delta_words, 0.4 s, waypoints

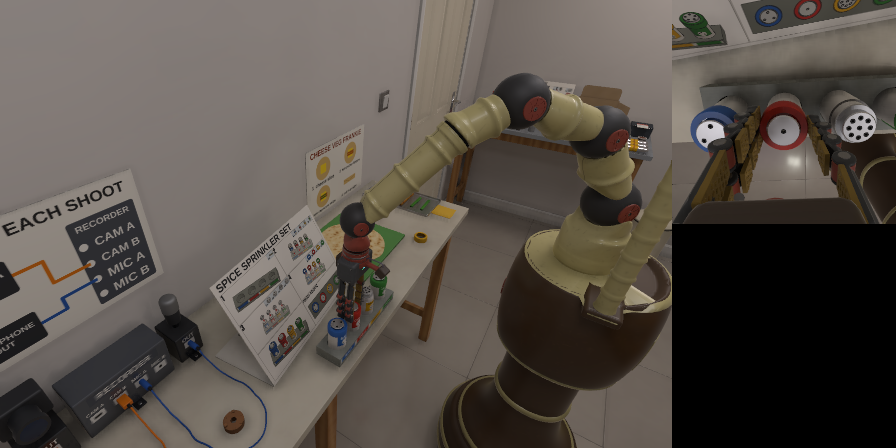R 51 730 709, -1 100 0, 57 1 82, 50. Base. Camera 1695, 1 55 84, 100 -1 0

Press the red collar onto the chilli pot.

R down 6 tipaway 0 close 9 B500500500
